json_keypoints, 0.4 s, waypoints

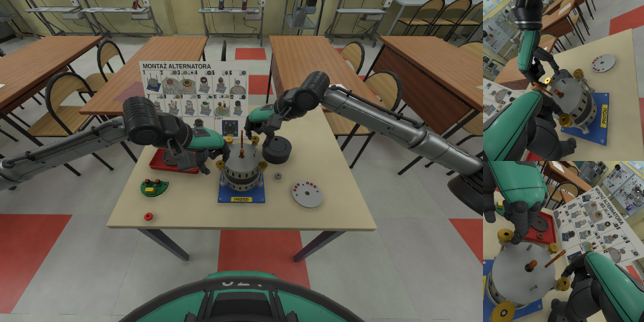R 488 -51 988, 1 0 -100, 64 77 0, 23, tips 15 22 124, 16 76 126, 6 44 74, -10 40 66, -21 39 59. L 391 73 988, 0 -1 -100, -64 77 0, 24, tips 15 -22 124, 13 -79 126, 7 -43 74, -10 -41 66, -22 -40 59. Base. Head 0 48. Camera 105 1 1366, 62 0 -78, 0 -100 0
{"right": {"points": [487.1, -50.5, 1107.5, 474.3, -66.9, 987.5, 501.7, -34.3, 987.6], "thumb": [14.8, 22.3, 124.3], "index": [15.6, 76.1, 126.0], "middle": [6.0, 43.6, 74.2], "ring": [-9.6, 40.1, 66.0], "little": [-21.0, 38.7, 59.3]}, "left": {"points": [391.4, 73.4, 1108.0, 377.2, 89.6, 987.9, 405.3, 55.6, 988.1], "thumb": [15.3, -21.7, 124.3], "index": [13.2, -78.6, 125.8], "middle": [6.7, -43.0, 74.3], "ring": [-9.8, -40.7, 66.2], "little": [-21.7, -39.5, 59.2]}, "base": [0.0, 0.0, 0.000], "head": [-0.002, 0.837]}

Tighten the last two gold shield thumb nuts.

{"right": {"points": [491.1, -69.2, 1108.1, 479.2, -83.8, 987.9, 505.3, -53.6, 988.3], "thumb": [14.6, 22.1, 124.3], "index": [14.5, 66.9, 124.8], "middle": [6.0, 43.7, 74.3], "ring": [-9.6, 40.1, 65.8], "little": [-20.7, 38.6, 59.3]}, "left": {"points": [373.1, 69.3, 1108.4, 361.1, 83.0, 988.3, 384.2, 54.5, 988.4], "thumb": [15.4, -21.7, 124.6], "index": [16.7, -63.5, 123.8], "middle": [6.6, -43.1, 74.4], "ring": [-9.8, -40.6, 64.7], "little": [-21.6, -39.6, 59.3]}, "base": [-0.2, -0.4, -0.001], "head": [0.002, 0.837]}
